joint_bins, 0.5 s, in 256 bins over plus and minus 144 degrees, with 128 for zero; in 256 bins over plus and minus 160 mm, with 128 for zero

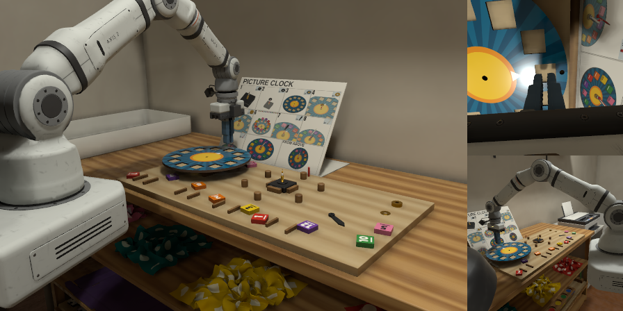R joints 5 56 69 0 55 -76, 735 -56 891, 0 0 -100, 95 -32 0, 6. Torso joints 533. Base. Camera -442 -612 1201, 88 40 -27, 41 -91 -3

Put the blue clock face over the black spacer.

128 128 128 128 128 128 19 128 128 128 128
